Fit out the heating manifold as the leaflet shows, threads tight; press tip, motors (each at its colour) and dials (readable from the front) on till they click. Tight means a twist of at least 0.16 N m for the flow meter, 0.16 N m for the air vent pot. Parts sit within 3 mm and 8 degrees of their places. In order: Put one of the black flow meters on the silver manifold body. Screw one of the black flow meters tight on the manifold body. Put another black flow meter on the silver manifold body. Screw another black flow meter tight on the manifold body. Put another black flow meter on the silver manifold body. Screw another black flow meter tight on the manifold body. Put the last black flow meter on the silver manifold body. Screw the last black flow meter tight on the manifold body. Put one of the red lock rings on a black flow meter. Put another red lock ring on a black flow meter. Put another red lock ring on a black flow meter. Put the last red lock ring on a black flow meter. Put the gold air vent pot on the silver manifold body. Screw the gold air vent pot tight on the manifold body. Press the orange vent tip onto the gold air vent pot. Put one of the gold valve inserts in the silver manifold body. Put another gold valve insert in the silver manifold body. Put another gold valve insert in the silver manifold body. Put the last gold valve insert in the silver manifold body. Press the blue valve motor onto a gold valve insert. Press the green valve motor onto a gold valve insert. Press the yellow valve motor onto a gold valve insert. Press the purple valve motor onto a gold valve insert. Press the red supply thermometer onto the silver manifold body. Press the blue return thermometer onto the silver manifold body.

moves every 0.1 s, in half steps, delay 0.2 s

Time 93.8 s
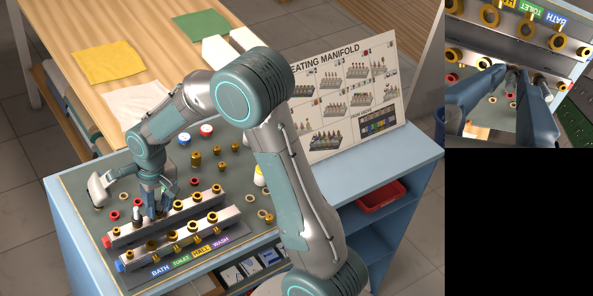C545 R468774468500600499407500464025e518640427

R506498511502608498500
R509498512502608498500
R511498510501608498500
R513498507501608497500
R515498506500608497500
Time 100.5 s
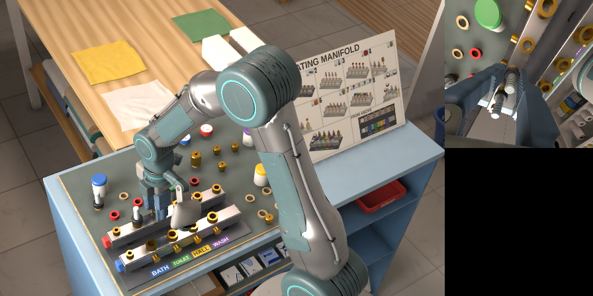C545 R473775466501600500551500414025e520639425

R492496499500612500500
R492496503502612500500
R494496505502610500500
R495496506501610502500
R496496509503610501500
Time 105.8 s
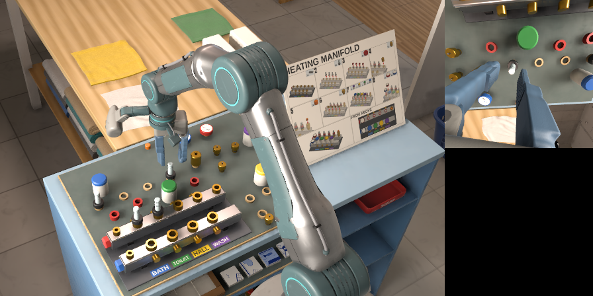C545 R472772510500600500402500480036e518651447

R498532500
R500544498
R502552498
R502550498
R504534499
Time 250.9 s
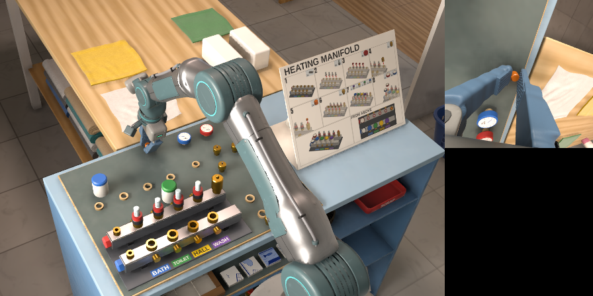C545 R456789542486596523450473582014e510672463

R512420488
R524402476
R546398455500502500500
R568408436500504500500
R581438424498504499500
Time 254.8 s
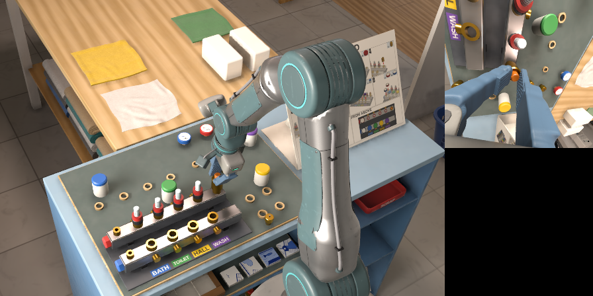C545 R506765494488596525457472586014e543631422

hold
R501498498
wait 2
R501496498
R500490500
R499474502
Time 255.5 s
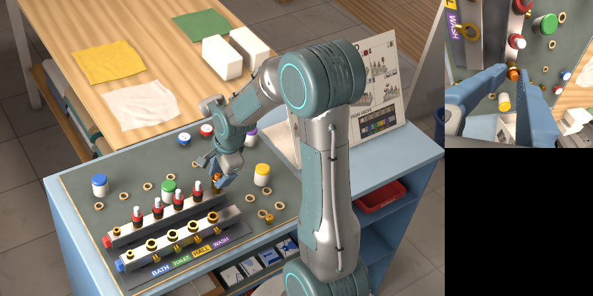C545 R506765494488596525457472586023e543631422

R500458506498500499500
R502454524494500498500
R506466549487500494509
R510508578480500491500
R512548599476500489500
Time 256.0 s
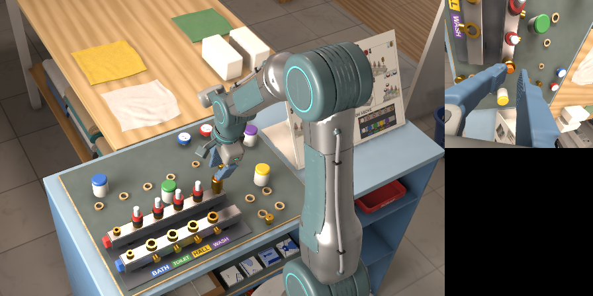C545 R507756497489597522457476587023e545631422

R513574598477500489500
R511580581481500490500
R508570550490500493500
R505554522497500496500
R502528505501500498500
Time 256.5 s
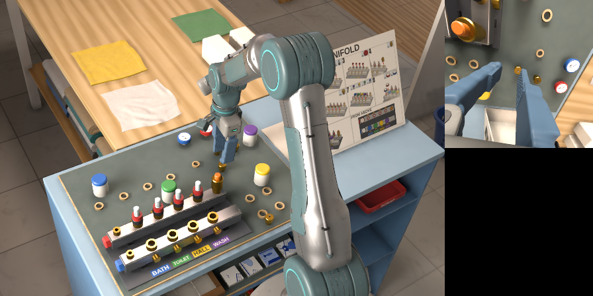C545 R509770520498600502455498589032e537645449

R500508500
hold
hold
hold
hold
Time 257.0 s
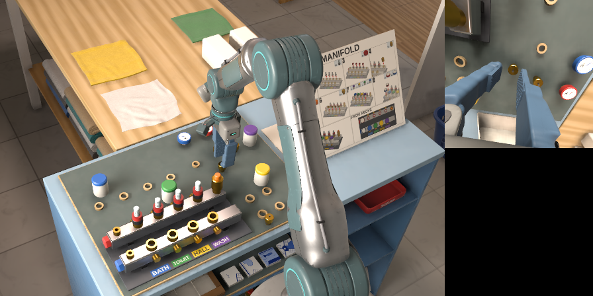C545 R510778523500600500455500589032e535651456

R499498497
hold
R499498497
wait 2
R498504499
R498512499
R500522500
R501528498
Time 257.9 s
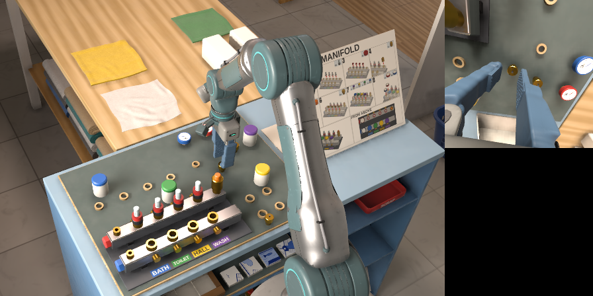C545 R509780523500600500455500589032e535652457

R502524496
R501514494
hold
R502502496
R501500498
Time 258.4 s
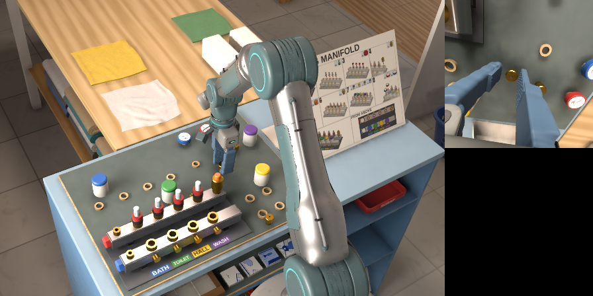C545 R509785523500600500455500589032e534654459

R501498498500500500482
hold
hold
hold
hold
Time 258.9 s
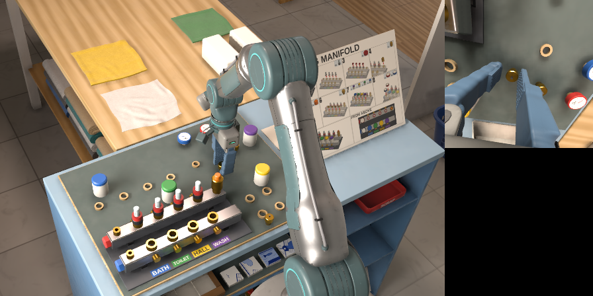C545 R510785523500600500455500589022e534654459

hold
hold
hold
R499478497
R497454496
R495426488
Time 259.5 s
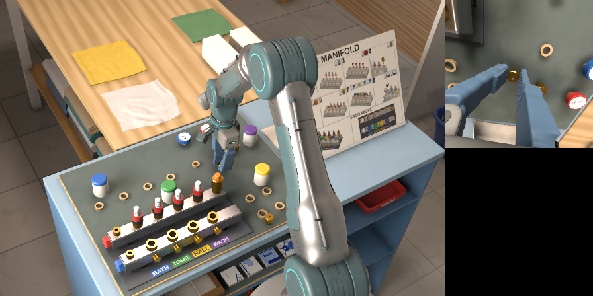C545 R510784523500600500455500589021e534653458

R488406474
R474398449
R459404424
R450432406
R446462400
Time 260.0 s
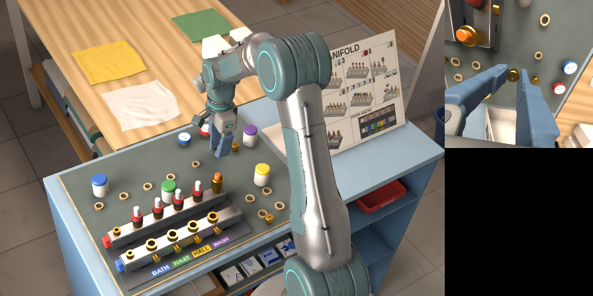C545 R505763515500600501455499589021e536644447

R445484398
R444494397
R445500395
R446500396
R446498396
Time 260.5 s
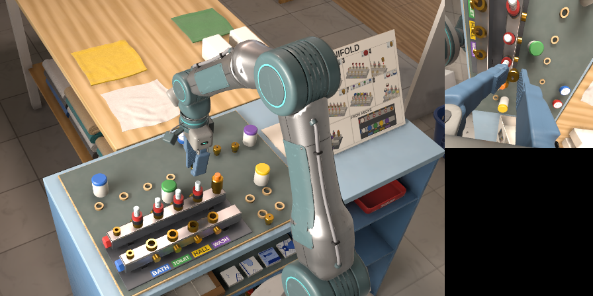C545 R489756486500600501455499589021e535634425

R445500398
R445502398
R448508401
R455528411
R462548428
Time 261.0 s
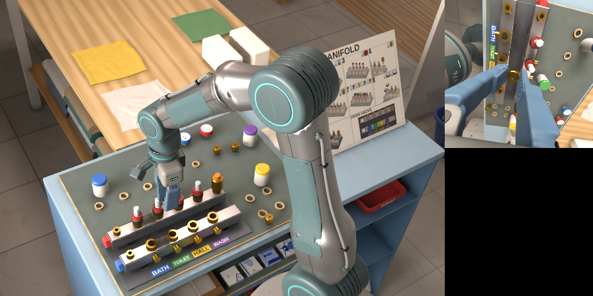C545 R474757458500600501455499589021e532631413

R476554453
R491546478
R500526491
R502508496
hold
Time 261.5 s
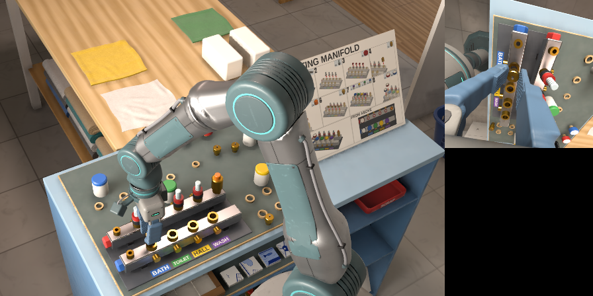C545 R468768448500600500455500589021e524634414

hold
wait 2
R504498500
R506498501
hold
hold
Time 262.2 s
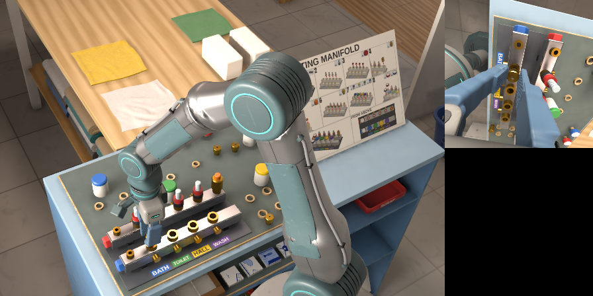C545 R468769447500600500455500589021e523634414

hold
R502500501
R502502501
R503504499
R503506499
R503508499
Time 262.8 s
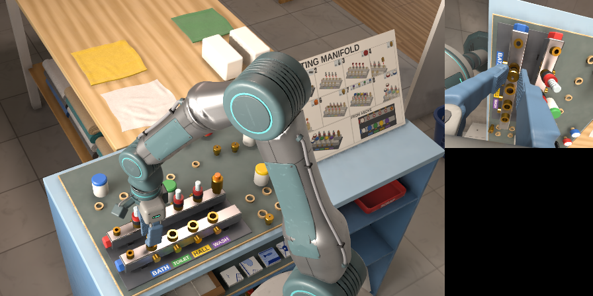C545 R468770448500600500455500589021e523634415

R503508499
R504508500
R504506500
R503506499
R503506499
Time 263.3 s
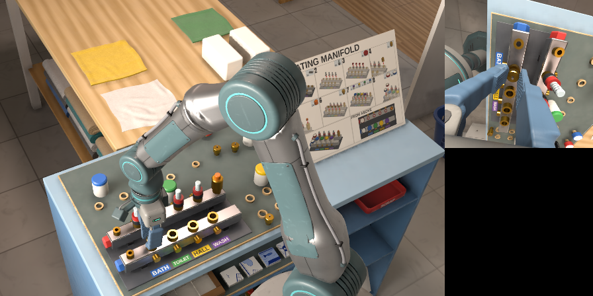C545 R468772448500600500455500589021e521635416

R503504499
R504502500
R504502500500500500514
R503500499500500500509
hold
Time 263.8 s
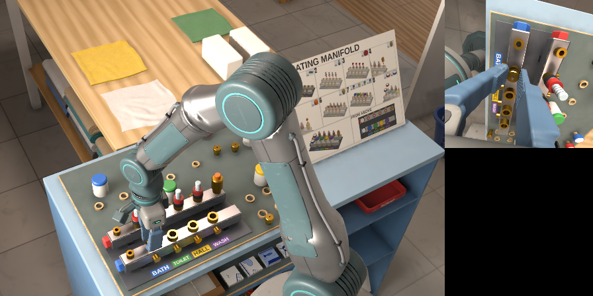C545 R468774448500600500455500589021e520636416

hold
hold
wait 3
R501496503
R500490504
R501474503
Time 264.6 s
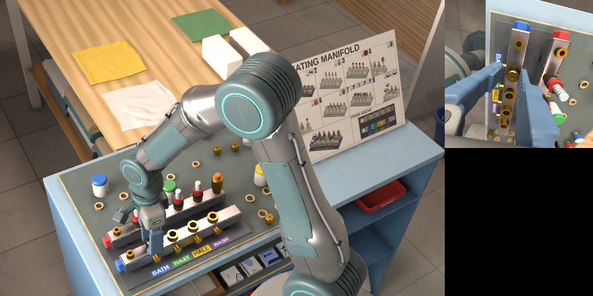C545 R468774448500600500455500589030e520636416

R504460502
R513458504
R526464511500500500503
R554478522
R581490531
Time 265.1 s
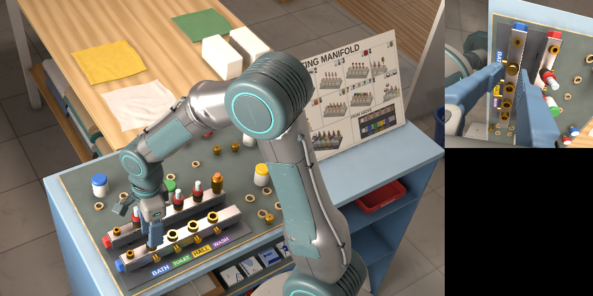C545 R470766449500600500455500589030e526633414

R599496538
R607498542
R608498543
R608498543
R608498543
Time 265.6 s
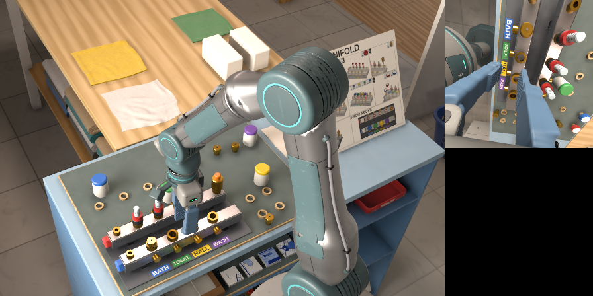C545 R493765459499600499455500589033e539629414

R607498544
R608502544
R608510543
R603532540
R593552537
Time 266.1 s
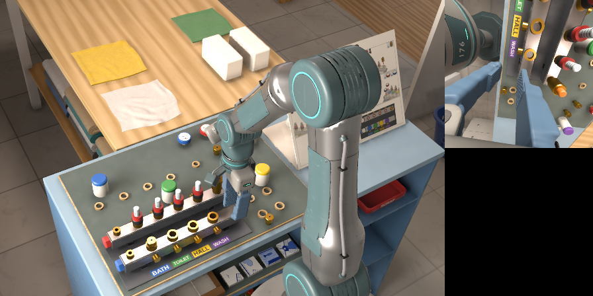C545 R519765470499600499455500589033e548628415

R569556527
R544546515
R520526505
hold
hold
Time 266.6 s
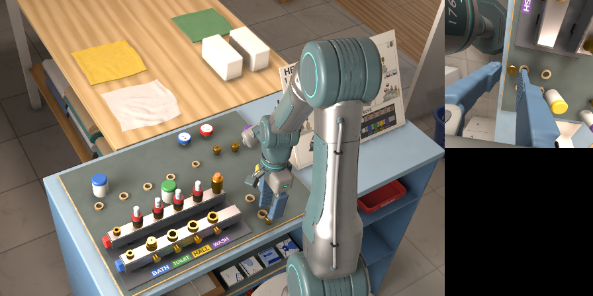C545 R540777479499600499455500589033e551632429

R499498497
hold
hold
hold
hold
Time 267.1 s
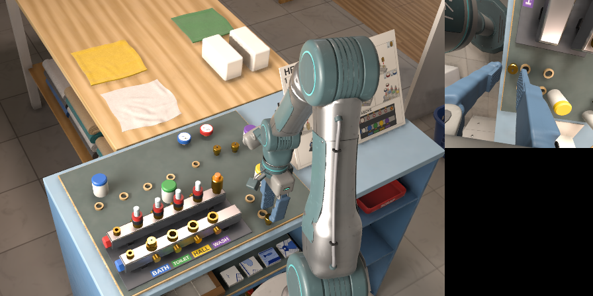C545 R541778479500600500455500589033e551633430

R499498497
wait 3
R499504497
R497512496
R497522496
R499528497
R500524496
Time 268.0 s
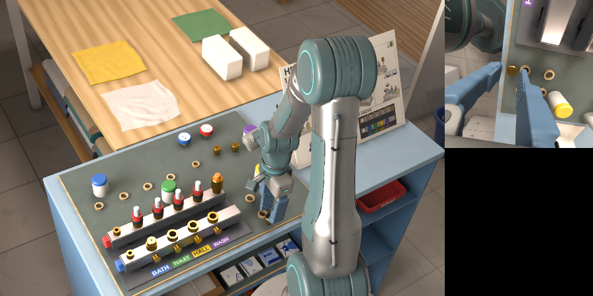C545 R540781479500600500455500589033e550634433

R502514492
R503506495
R502502496
hold
hold
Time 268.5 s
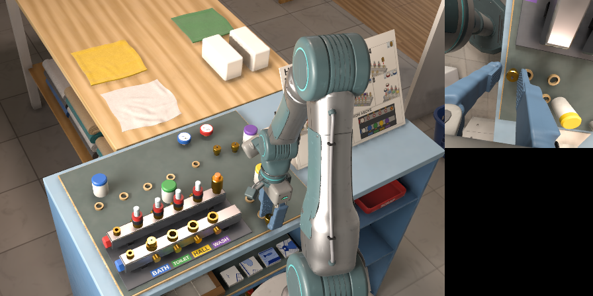C545 R540785478500600500455500589033e549636437

R499498497500500500482
hold
hold
hold
hold
hold
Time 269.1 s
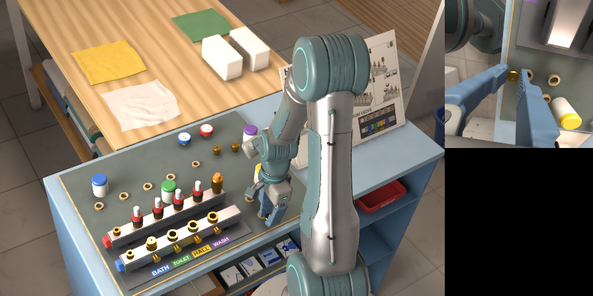C545 R540785478500600500455500589021e549636437

R500498500502500501494
hold
R501498498500500500500
hold
hold
R499476497
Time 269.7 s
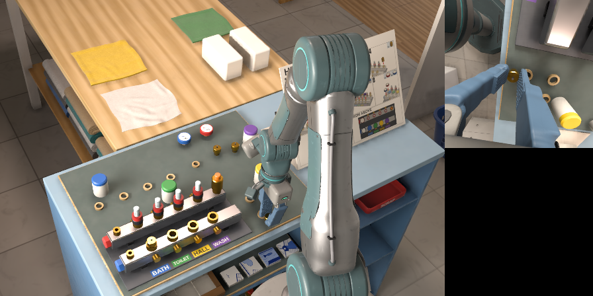C545 R540785478500600500455500589020e549636437

R494450495
R473426487
R447418476
R418440467
R398470459
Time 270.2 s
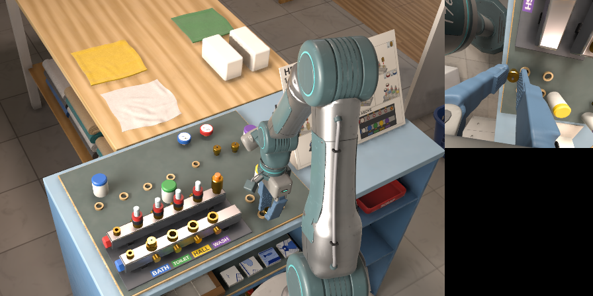C545 R536774477500600501455500589020e550630422

R385490457
R384498454
R384500454
R386500455
R388500456
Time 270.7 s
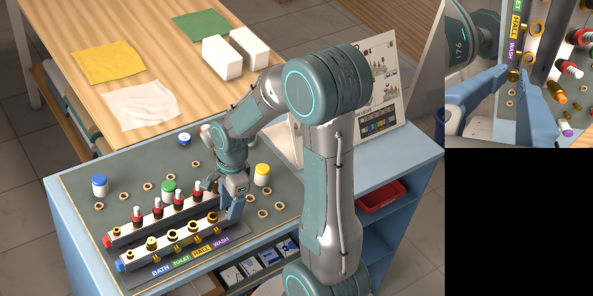C545 R508768466501600501455500589020e541630416

R396500458
R422502468
R451502478499500502500
R477502488
hold
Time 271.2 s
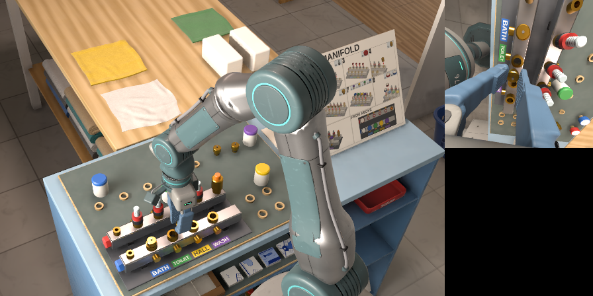C545 R482768456501600500455500589020e530632416

hold
hold
hold
hold
hold
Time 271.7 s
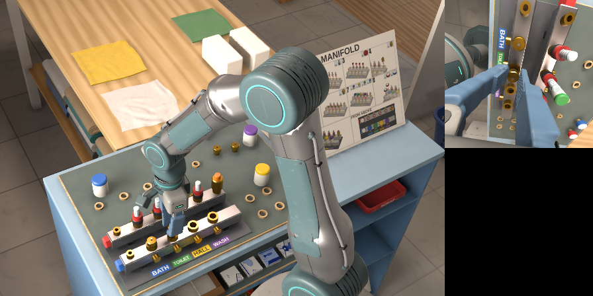C545 R480769455500600500455500589020e529633416

hold
R504496502
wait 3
R503500499
R503504499
R503506499
R501506498
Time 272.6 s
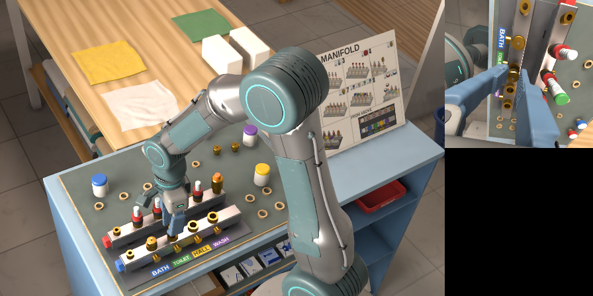C545 R480769455500600500455500589020e529633416

R501508498
R503508499
R504508500
R503506499
R503506499
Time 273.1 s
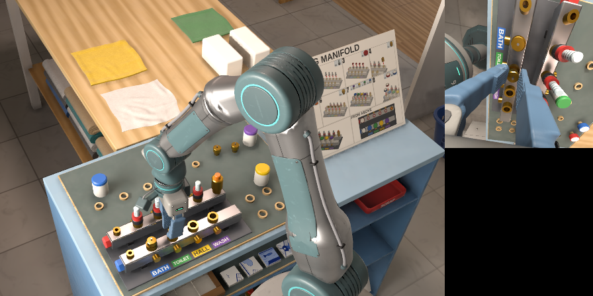C545 R480772455500600500455500589020e527634418

R503506499
R503506499
R503504499
R503500499500500500514
R503500499500500500509
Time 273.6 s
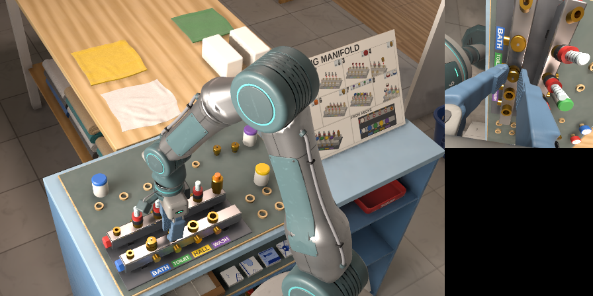C545 R480774455500600500455500589020e526634419

hold
hold
hold
hold
hold
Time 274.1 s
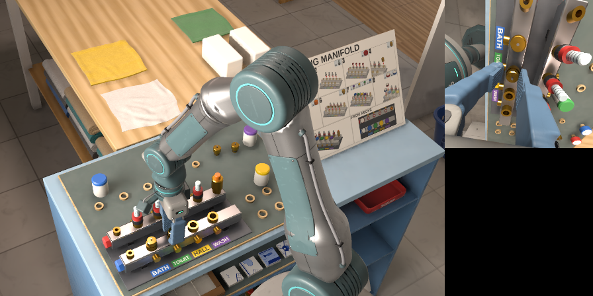C545 R480774455500600500455500589029e526634419

hold
R501496503
R500490504
R500474504
R504454506
R510432525
R518426549500500500503
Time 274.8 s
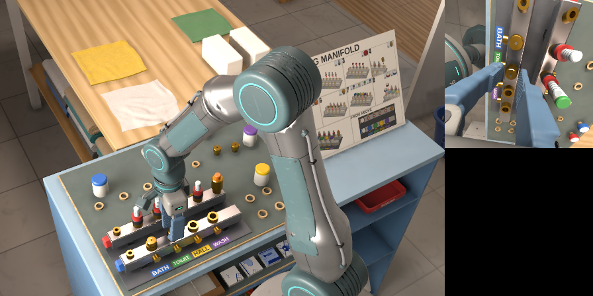C545 R480769456500600500455500589029e529633417

R526448578
R533478601500500500500
R536494612
R538498613
R539498611
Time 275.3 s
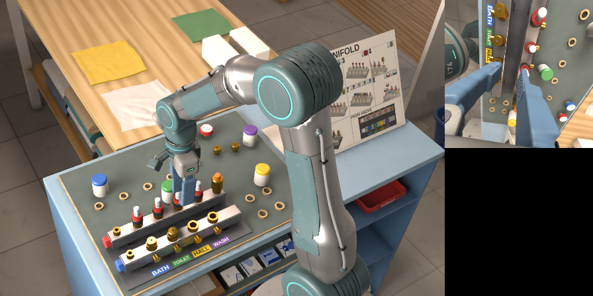C545 R486758475500600500455500589032e534632419

R538500613
R538500613
R538504613
R538518613
R538536613
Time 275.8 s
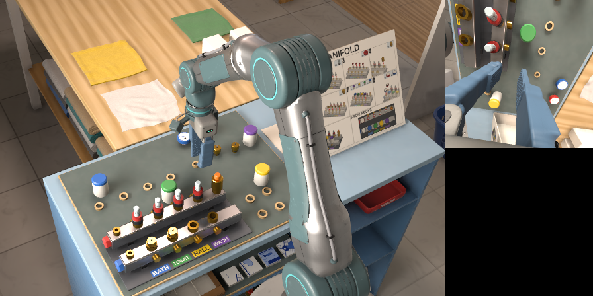C545 R496758509500600499455501589032e534640440

R535560609
R533578599
R525574575
R517556547
R506530519
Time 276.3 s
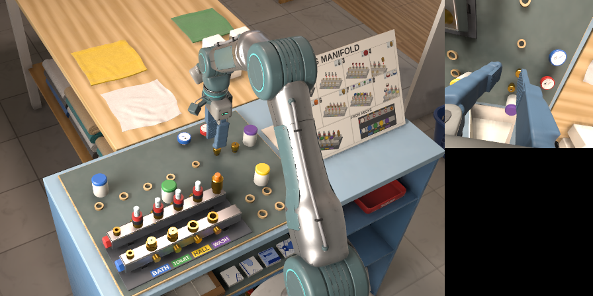C545 R505774536500600499455501589032e533657462

R502512505
hold
R499500497
hold
hold
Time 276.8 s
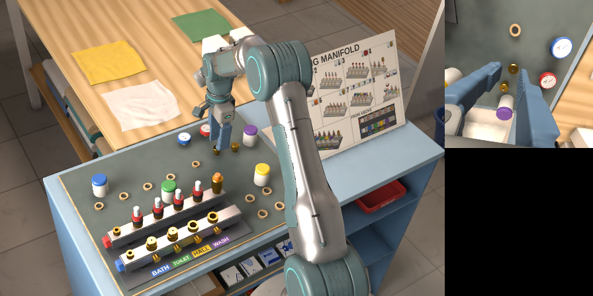C545 R506778539500600500455500589032e533660465

hold
hold
R500496496
R498496495
hold
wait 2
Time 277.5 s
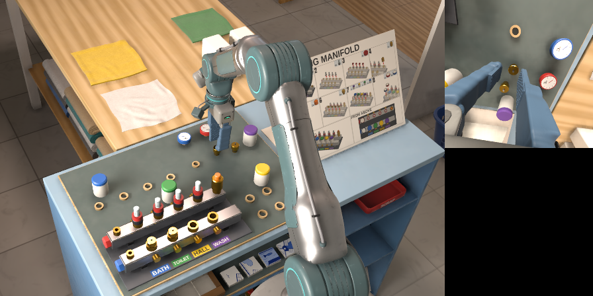C545 R506778539500600500455500589032e533660465

R500504500
R499512502
R497522501
R498528499
R500524496
R504514493
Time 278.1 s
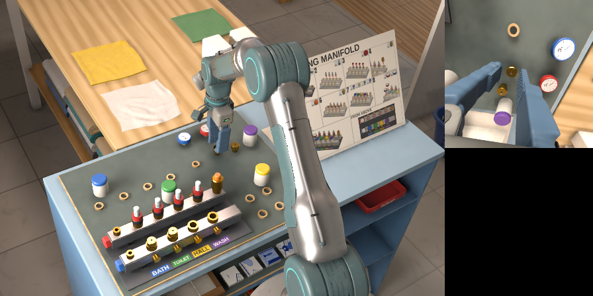C545 R505783540500600500455500589032e532663467

R503506495
hold
hold
R499498497500500500482
hold
hold
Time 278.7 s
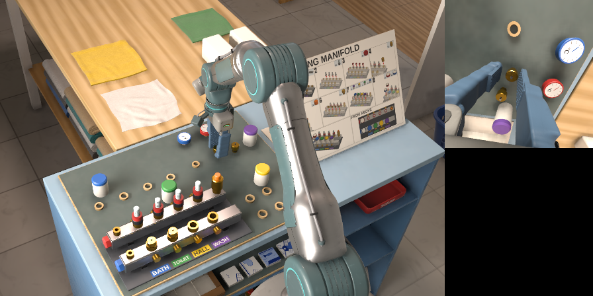C545 R506785539500600500455500589032e532663467

hold
hold
hold
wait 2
R501478498
R500454496
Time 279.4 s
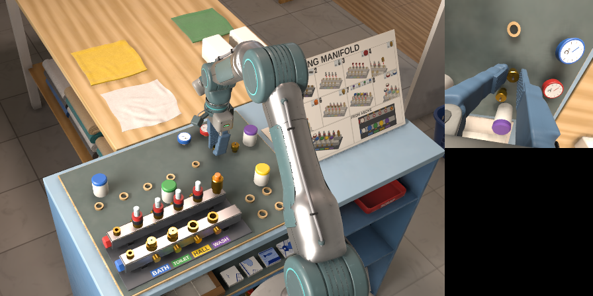C545 R506785539500600500455500589021e532663467

R498424486
R495404471
R490398444
R485406417
R481430397
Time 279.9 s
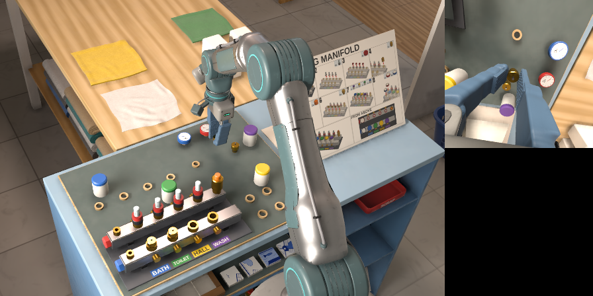C545 R505768535500600501455499589021e534651456

R479458387
R480484386
R480494386
R481498384
R479498383
